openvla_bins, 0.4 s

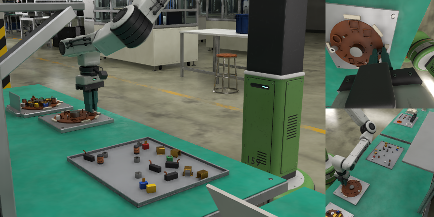R -260 -3 1507, 1 97 25, 61 -21 77, 14. Base. Camera 411, -1 -97 -25

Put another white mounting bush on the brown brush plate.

128 133 129 128 128 128 0 128 128 128
